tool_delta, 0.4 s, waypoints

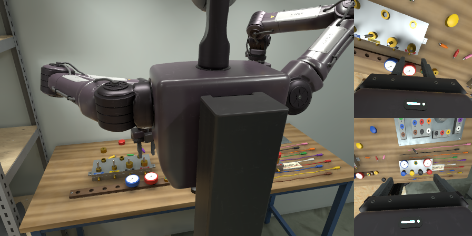R 319 329 972, 0 100 0, 98 0 21, 110. L -123 566 859, -1 100 1, 91 0 42, 44. Base. Camera 673, 0 42 91, 100 -1 0

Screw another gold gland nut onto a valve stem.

R500501500500500500500 L436577504500499417500 B500500500
